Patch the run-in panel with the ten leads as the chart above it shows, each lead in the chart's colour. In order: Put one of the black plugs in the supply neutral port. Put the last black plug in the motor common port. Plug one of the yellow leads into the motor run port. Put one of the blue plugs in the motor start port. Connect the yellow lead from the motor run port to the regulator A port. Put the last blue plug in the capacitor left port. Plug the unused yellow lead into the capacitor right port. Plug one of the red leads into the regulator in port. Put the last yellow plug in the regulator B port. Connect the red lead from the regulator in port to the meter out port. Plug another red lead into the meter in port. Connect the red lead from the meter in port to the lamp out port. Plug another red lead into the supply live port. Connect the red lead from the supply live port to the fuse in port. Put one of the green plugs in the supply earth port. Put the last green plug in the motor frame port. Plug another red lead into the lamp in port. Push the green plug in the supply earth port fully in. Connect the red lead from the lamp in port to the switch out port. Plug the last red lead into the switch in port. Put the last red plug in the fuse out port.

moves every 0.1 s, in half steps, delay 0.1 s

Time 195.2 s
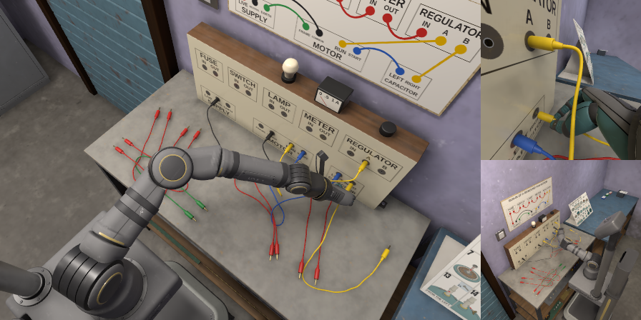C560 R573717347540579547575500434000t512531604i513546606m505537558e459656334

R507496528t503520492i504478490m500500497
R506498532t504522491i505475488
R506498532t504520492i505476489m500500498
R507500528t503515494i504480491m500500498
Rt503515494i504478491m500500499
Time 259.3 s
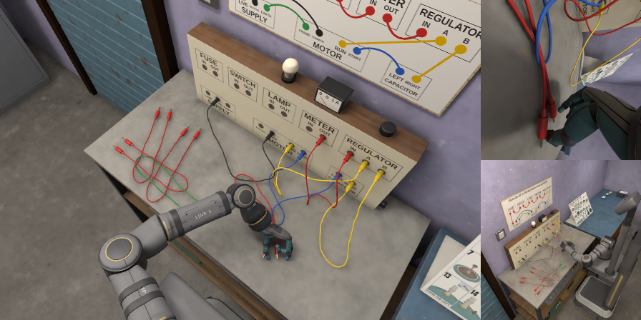C560 R523732305498574433600500496024t513514604i513565605m505536562e434681292

hold
hold
hold
hold
hold
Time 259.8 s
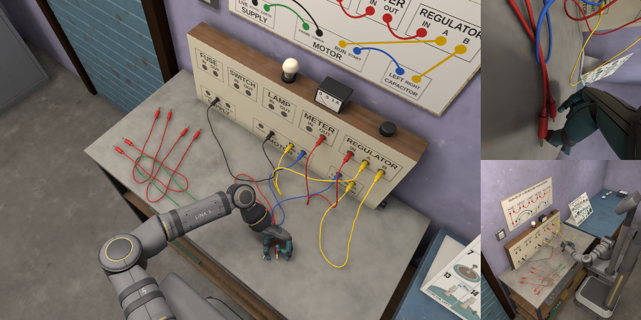C560 R523732305498574433600500496024t513514604i513565605m505536562e433681292

R502500502t500502500i500498500
Rt500504500i500495500
R502500506t500504500
R502500508t500504500i500496500
R501500514t500504500i500495500
R501500518500498502500
R501500522t500503500
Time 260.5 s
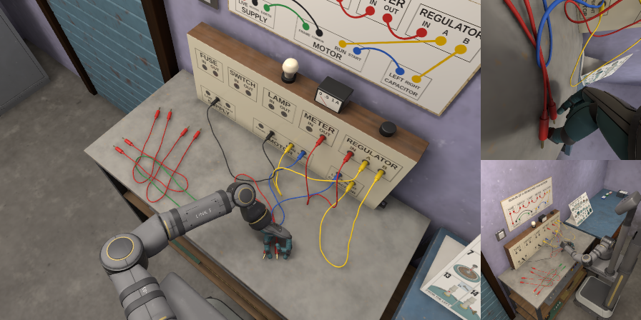C560 R523732306498574433600500496017t513518604i513559605m505536562e434682292

R501500522t500499500i500499500
R501502522t500506499i501493498m500500499
R501502518t500501500i500499500m500501500
R503502514t500505499i500495499
R502502508t501513496i501487496m500500498
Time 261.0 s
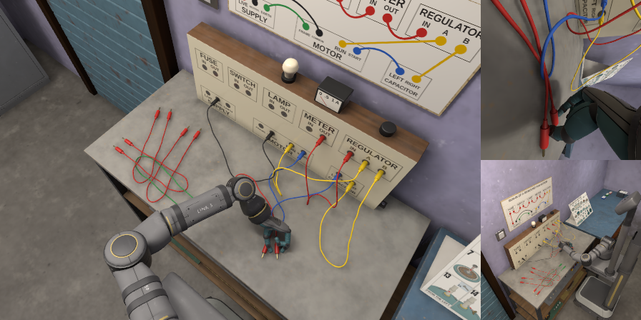C560 R522733311498574433600500497009t513523604i513553604m505536562e436681294

Rt502523492i503478491m500500497
R502500502t500497501i500505501m500500501
Rt500493502i498509502m500500502
Rt500492502i494511502
Ri495510502
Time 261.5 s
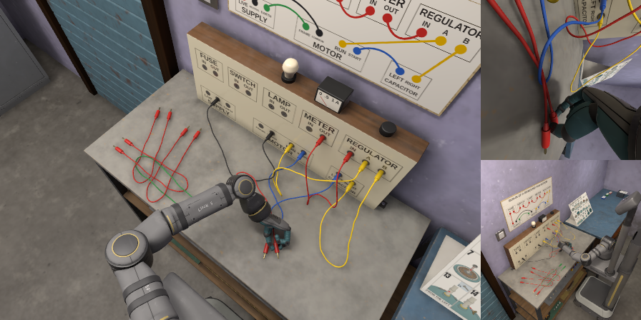C560 R522733312498574433600500497006t513525603i516551604m505537562e437681294

Ri497507501
Rt500500501i498502500
Ri501497499
Rt501501500
Rt501501500
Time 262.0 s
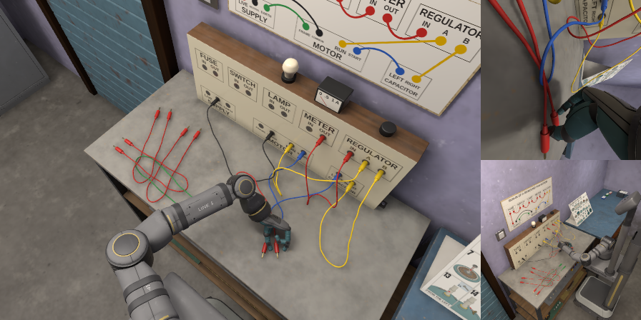C560 R523733312498574433600500497014t512521605i512559606m505537562e437681294

Rt501505499i500497500
R502502500500498500500t501506499i500496500e498510496
R500502500500494500500
R500504500500492500500t500505500i500495500
R500504500500492500500
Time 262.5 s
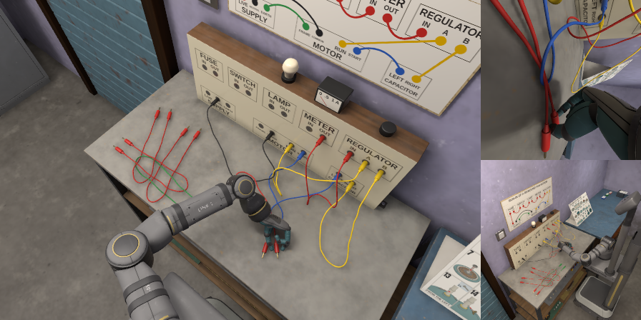C560 R523733312498574433600500498008t512525604i513555605m505537562e436682294

R500506502500494500500t501503500i501495500
Rt501504500i501493500
Rt501505500
R502504500i501491499
R504492494500498502500t500503499i501492498
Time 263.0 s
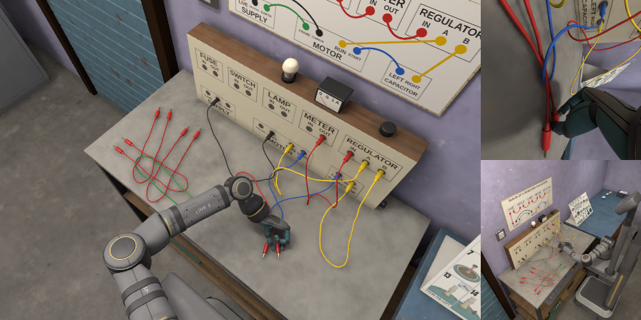C560 R523733312502574433600499502003t512530605i512553607m505537562e435683293

R507476484500492502500t501508497i502486495m500500498
R520452463500478502500t502515494i503481493m500500497
R537434442502462500500t502513495i502488495
R557430427500452500500t501509497i501493498m500500497e457454472
R572436420500448500500t501510497i501491497m500500497
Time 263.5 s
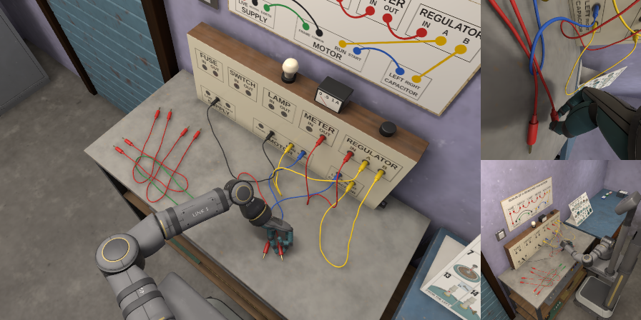C560 R525727308507575434599500511001t512529605i513549606m505537560e432679291

R582446420498452498500t502512496i502489496
R590454422500458498500t502513495i503487495m500500497
R596462423500464498500t502515495i503485495
R601466425500468500500t502516494i503484494m500500498
R605470427498472500500t502516494i502483493m500500498
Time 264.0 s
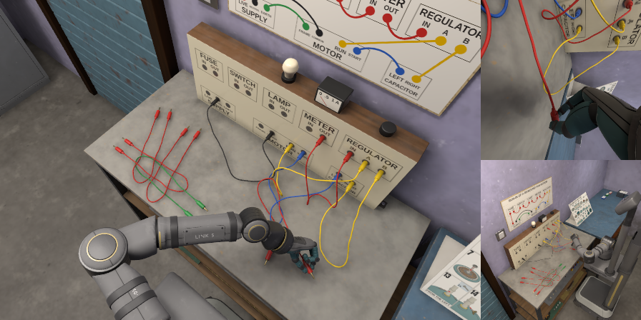C560 R542716293528575440591500542001t513530604i514550606m505537556e431663291

R607472427498476498500m500500498
R607474429498480498500m500500498
R609472433500484498500
R611472439500488498500t503513495i500486494m500501499
R611470443502490496500t503509497i499490496m500501499
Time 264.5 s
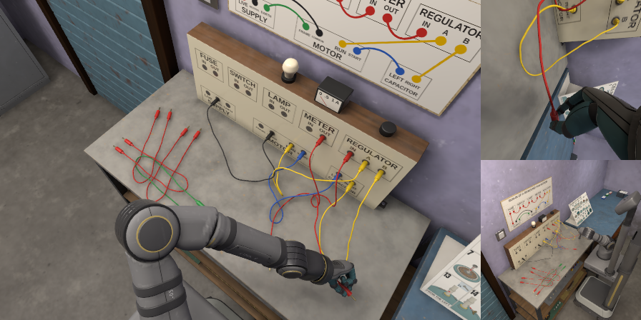C560 R563712279536575444583502556000t512530604i516550606m505537553e463626290

R598476449t502507498i498492498
R576480458t502509497i499491497
R547488474t501508498i500492498
R523494487500500500500m500500501
hold
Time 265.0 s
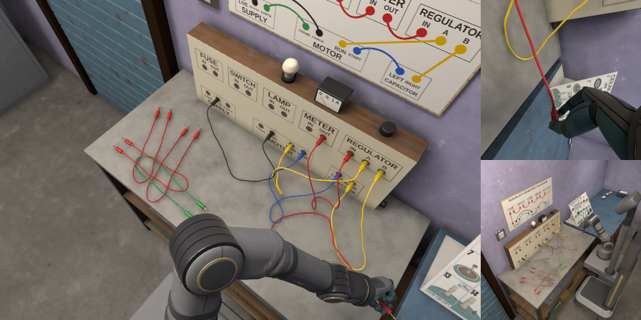C560 R581707270540574446580500560002t514530604i513550606m505538552e486616278

hold
hold
hold
hold
hold
